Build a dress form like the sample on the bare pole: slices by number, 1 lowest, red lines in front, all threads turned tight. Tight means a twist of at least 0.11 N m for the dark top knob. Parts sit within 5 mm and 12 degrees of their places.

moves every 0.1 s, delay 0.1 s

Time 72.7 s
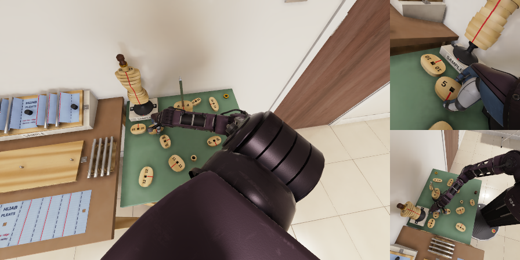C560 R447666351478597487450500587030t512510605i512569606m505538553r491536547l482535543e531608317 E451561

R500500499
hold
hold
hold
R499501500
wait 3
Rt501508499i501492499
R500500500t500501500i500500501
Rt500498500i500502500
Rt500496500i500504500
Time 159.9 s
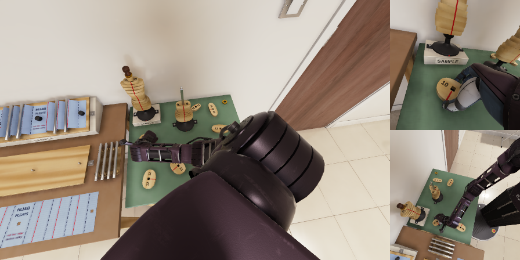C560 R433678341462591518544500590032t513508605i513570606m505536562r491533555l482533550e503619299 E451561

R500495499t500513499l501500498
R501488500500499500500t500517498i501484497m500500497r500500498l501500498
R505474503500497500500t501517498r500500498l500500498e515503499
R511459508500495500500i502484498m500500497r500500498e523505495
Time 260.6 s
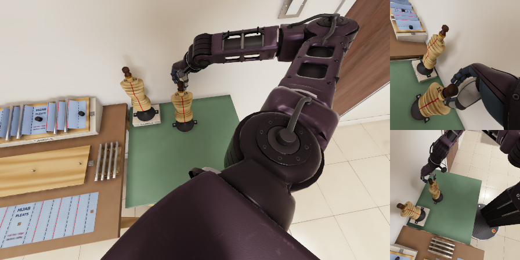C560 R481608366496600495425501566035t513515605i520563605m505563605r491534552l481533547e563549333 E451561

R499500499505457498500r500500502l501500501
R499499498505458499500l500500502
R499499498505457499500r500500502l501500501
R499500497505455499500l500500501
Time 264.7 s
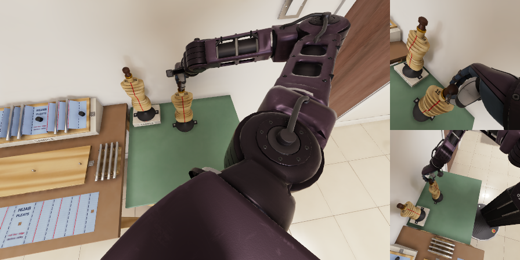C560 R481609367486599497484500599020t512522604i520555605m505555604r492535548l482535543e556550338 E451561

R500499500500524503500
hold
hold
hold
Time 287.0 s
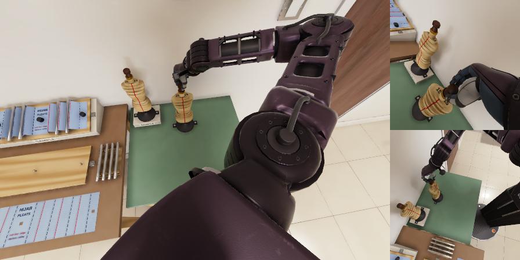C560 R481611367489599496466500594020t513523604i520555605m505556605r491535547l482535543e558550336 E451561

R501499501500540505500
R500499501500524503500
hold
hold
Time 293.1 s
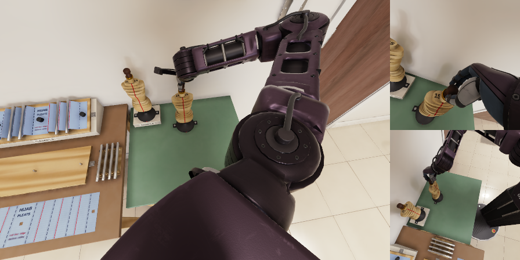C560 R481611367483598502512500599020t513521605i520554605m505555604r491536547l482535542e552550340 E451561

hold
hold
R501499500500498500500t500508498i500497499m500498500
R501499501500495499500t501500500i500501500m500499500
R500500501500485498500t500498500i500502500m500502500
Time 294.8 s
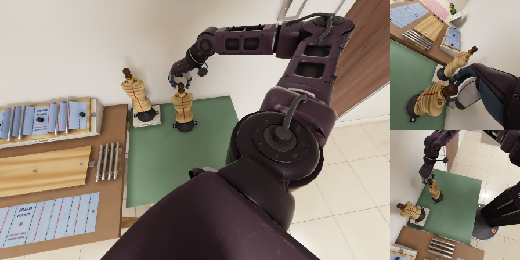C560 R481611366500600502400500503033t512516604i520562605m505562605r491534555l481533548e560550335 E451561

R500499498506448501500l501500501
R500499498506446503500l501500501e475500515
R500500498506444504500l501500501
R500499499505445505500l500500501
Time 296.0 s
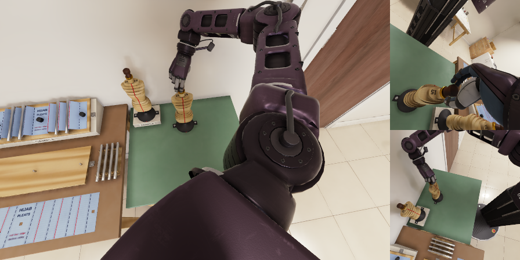C560 R482611366483598505471500404033t512516604i520562605m505562605r491534555l482533550e539549345 E451561

R499499499500502500500t500505500i500495500m500490500
R499499499500504500500
R500500498500505499500t500505500i500495500m500496500
R501500499500504499500t500504500i500494500m500501500
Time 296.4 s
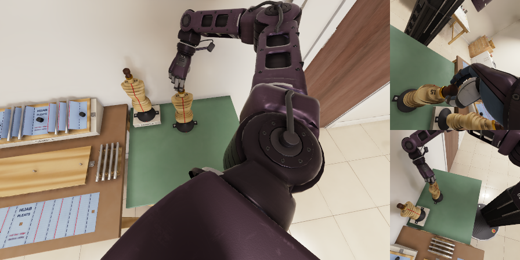C560 R482611366484599505467500405024t512520605i520558605m505556606r491534555l482533550e540549345 E451561

R501500499500504499500t500499500i500497500m500499500
R500499499500506500500t501505499i500498499m500495499
R499499499499516499500t501510497i499496498m500492498r500500497l501500498
R499500499499529497500t501508498m500494498
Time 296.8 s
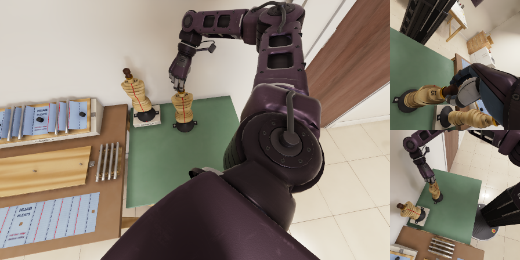C560 R482611366485599506461500408022t513521604i520556605m505557606r491534555l482533550e541549344 E451561

R499500499497544496500t501509498i499496499m500494498
R498499499496553495500t501509498i499495499m500493497r500500498l501500498
R498499500494559496500t501511497i499494499m500492497r500500498
R498500500494559497500t501512497m500491497r500500498l500500498
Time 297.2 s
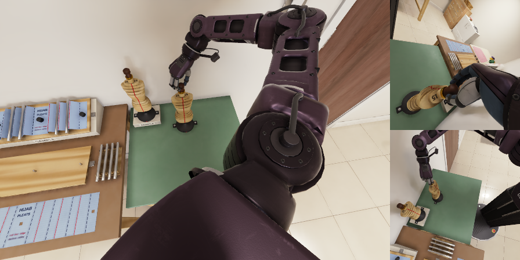C560 R482611366497600507412500452021t513523604i520556605m505556605r491534552l483533547e553549339 E451561

R499500500494556499500i499493498r500500498l500500498
R499499501494552500500t500512497r500500498
R499500501495548501500r500501498l500501498
R499500501495546501500
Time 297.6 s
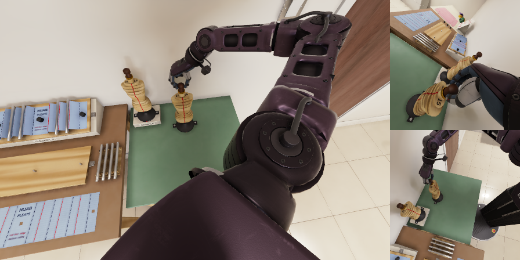C560 R481611366500600500402500518020t513523604i520555605m505556605r492534549l482533545e561549335 E451561

R500500501496546502500
R500500501496546503500i499494498m500492497r500501498l500501499
R500499501496548504500
R501500501496551505500
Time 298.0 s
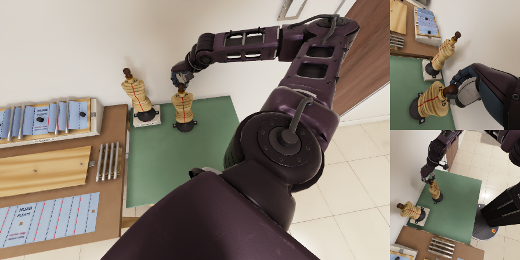C560 R481611366496600496424500565020t513522604i520555605m505556605r492535548l482535543e563550333 E451561

R501500501497555506500
R501499501498557507500
R501499500499550506500
R500499500500539505500
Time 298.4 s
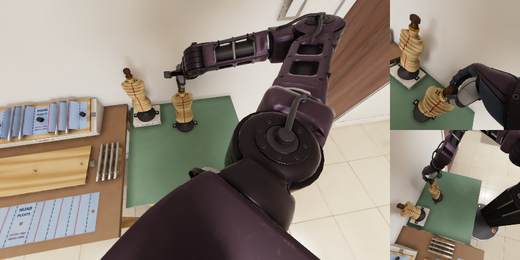C560 R481611367485599499491500600021t513521604i520555605m505555605r492536547l482535543e556550338 E451561

R500500500500524503500t500515496i499496499m499494498r500501500
hold
hold
hold
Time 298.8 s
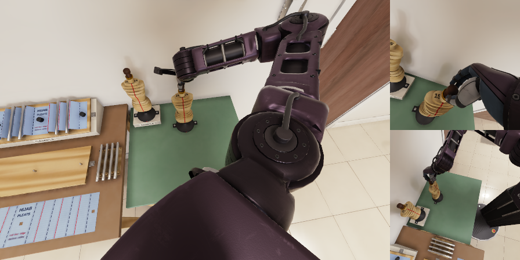C560 R481611367482598502512500599021t512521604i520555605m505554605r492536547l482535543e552551340 E451561

R500500501500498499500t501512497i500497499m500496499
R500500501500495499500t500504499i500499500m500499500
R500500501500484498500t500499500i500501500m500501500
R499500500500471496500t500497500i500504500m500503500
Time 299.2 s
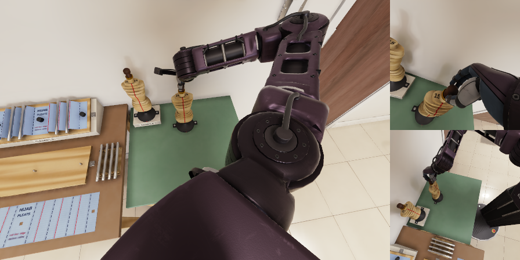C560 R481611367483599502508499600022t512520605i520555605m505555605r492536547l482535543e553551340 E451561

R499500500500455493500t499496500i500506500m500506500
R498500499501445492500m500507500r500498502l500500502
R498499498503441493500t500498500i500504501r500499502l500499503
R498499498505445495500r500498505l501498505
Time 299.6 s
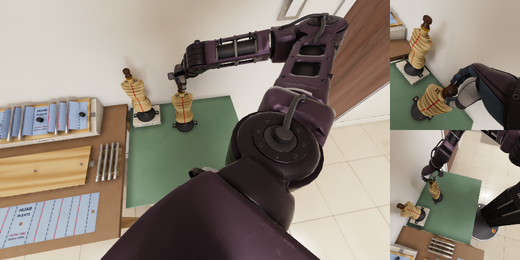C560 R481611367495600495444501583032t512516605i520561605m505561605r492535549l481535544e561550334 E451561

R498498498505455497500t501500500m501501500r500499503
R499499499504467498500l500500503
R499499499502481499500r500500502l500500501
R499499499l500500502
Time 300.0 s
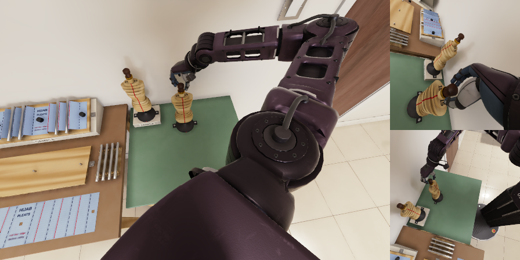C560 R481611366500600499412500548034t513516605i520562606m506562605r492534552l482533548e562549333 E451561

hold
Rr500500502
R499500499
R499500499500501500500t500505500i500494500m500490500r500500502
R499500499500502500500
R499500499500504500500t500505500i500494500m500495500
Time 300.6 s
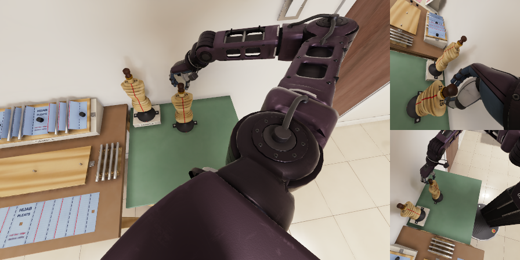C560 R481611367500600499412500547028t513518605i520559606m506558605r492534555l482533550e562549333 E451561

R500500499500505500500t500505500i500495500
R500500499500505500500t500502499i500498499m500498499
R500500499499504500500t500507498i500496498m499495498r500500499l500500499
R500500499499508501500t501510497i499494498m499493498r500500497l501500498
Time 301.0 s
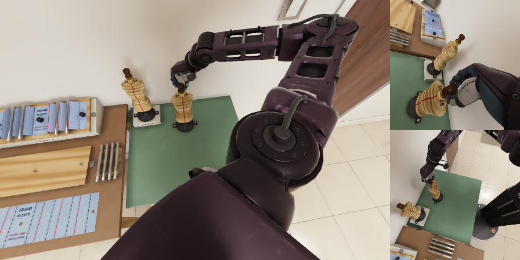C560 R481611367499600499415500553023t513521605i520556606m506556605r492534556l482533550e562549333 E451561

R500499499498514501500
R500499499498524502500l501500498
R500499500497533503500r500500498l500500498
R500499500497540505500r500500498
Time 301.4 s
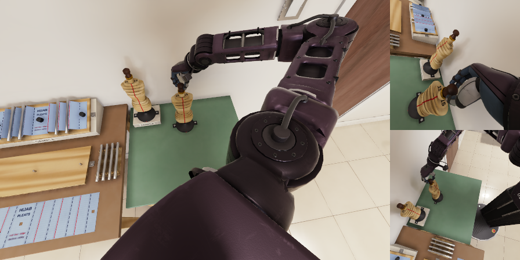C560 R481611366498600497425500566021t512522604i520555605m505554605r492534553l483533548e562550333 E451561

R500499500497544506500r500500498l500500498
R500499499498543506500
R499499499499536505500t505511498i499494499r500500498l500501498
R498499499499525504500t506513497i499493498r500500498
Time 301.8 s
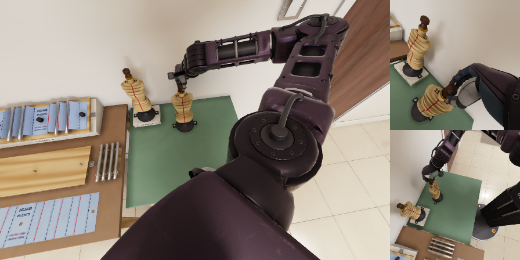C560 R481611367489599497469500595020t509521604i520555605m505553605r492534551l482533546e559550336 E451561

Rt507514497i499493498m500496499r500500498l500501498
Rr500501498
Rt509515497
Rt509515496i498493498m500496498l500501499
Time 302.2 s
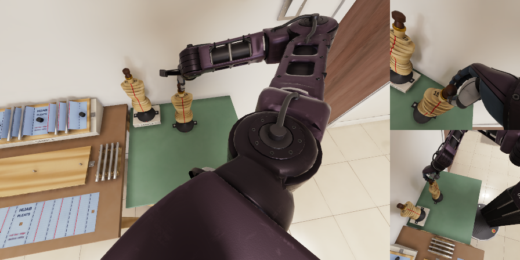C560 R481611367485599499491500600019t509522604i520554605m505552605r492534548l482534544e556551337 E451561

Rt507511498i499495499m500497499
R497500499500498499500t502504499i500498499m500499499
R497500499500497499500t500499500i500501500m500501500l500499501
R497500499500496499500t500497500i500503500m500503500
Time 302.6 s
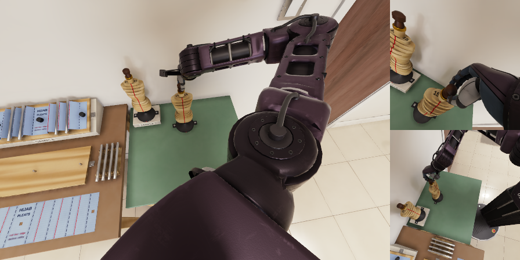C560 R481611367486599499490500599020t508521604i520555605m505553605r492535548l482535543e556551337 E451561

R498500499500494499500t500495500i500505500m500505500
R498500499500486498500t503494500i500507500m500509500r500500503l500500501
R499500499500476497500t504495500m500508500r500499503l501498503
R499499499501465496500t504499500m500505500r500499506l501499504
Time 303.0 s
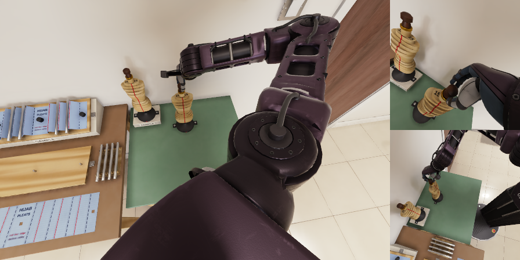C560 R481611367488599497477500597032t509516604i520561605m505560605r492535549l482534544e558551336 E451561

R499499499503458495500l500500503
R499499499504456495500l500500502
R498500499504458496500r500500502
R498499499504466497500l500500501
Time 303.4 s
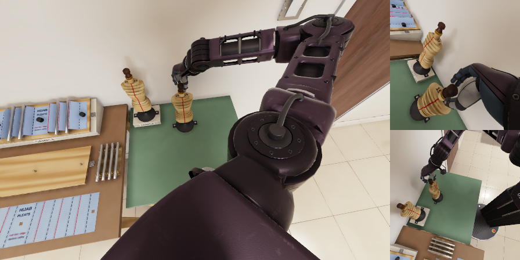C560 R481611367496600496431500573035t512516604i520563605m505563605r492534554l482533548e562550334 E451561

R499499499504474498500l500500501
R499500499502485499500l500500502
hold
R499500499
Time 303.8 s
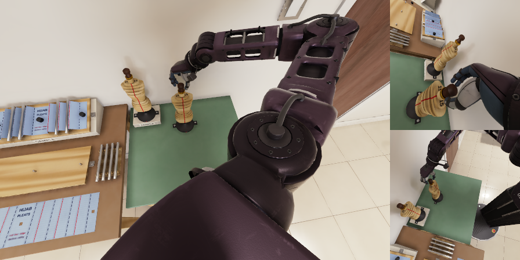C560 R481611367499600499413499549034t512516604i520563605m505563605r492534555l482533550e562549333 E451561

hold
hold
Rt500511501i500490500m501490501
Rt501508499i499496499m500497499l500500499
Rt500503500i500496500m500497500l501500500
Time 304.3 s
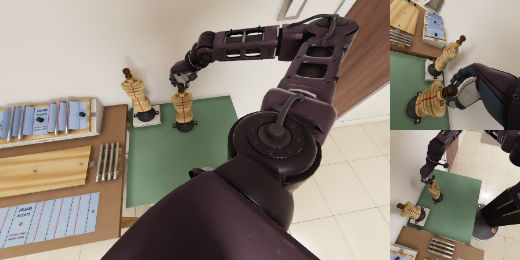C560 R481611367499600499413500549024t513521605i520557605m505557605r492534555l482533550e562549333 E451561

Rt500504499i499498499m500498499
Rt502518495i499490498m500490498r499500499l500500499
Rt503531488i498484495m500484494r500500497l500500498
Rt504535484i498482494m499484493
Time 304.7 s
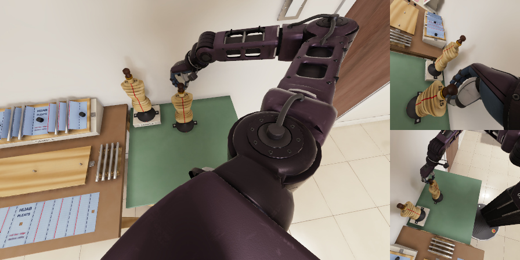C560 R481611367499600499413500549020t513522604i520555605m505555604r492534555l482533549e562549333 E451561

Rl501500498
Rt504535484r500500498l501500498
Ri497482494r500500498
R499500499500501499500t504533484r500500498l500500498
R499500499500502499500t504531486i497484494m500488495r500500498l500500498
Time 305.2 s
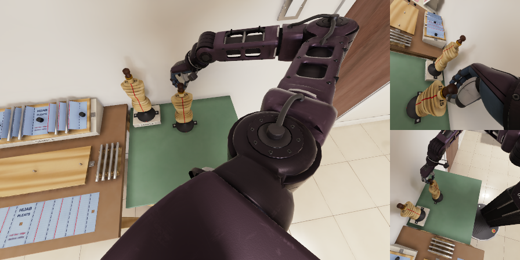C560 R481611367499600499413500549018t513523604i520555605m504554604r492533551l483533546e562549333 E451561

R499500499500502500500t503529487m500489495r499500498
R499500499500502500500t503527489i498485495m501490496l500501498
R499500499500505500500t503526490i498486495r500501498
R499500500499509500500t503525490r500501499
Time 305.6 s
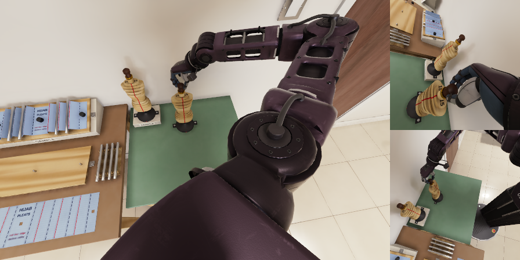C560 R481611367499600499415500552019t512523604i520555605m505554604r492534549l482534544e562549333 E451561

R499500499498515501500t503525491i498487496m500490496r500501499l500501499
R499500500498520502500t504524491i498488496r500501499
R499500500498523503500m499490496
R500500500498525503500t507523492r500501499
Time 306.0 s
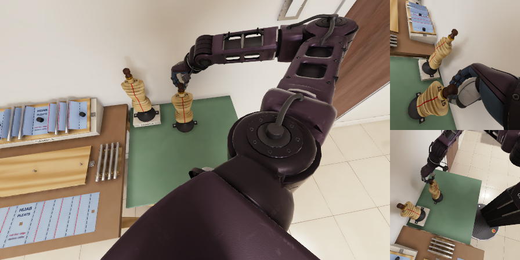C560 R481611367497600497426500568019t509523604i520554605m506555605r492535547l482535543e562550334 E451561

R500500501497525503500
R500500501498526503500
R500500501498523502500t510524492r499501500
R499500500499519502500
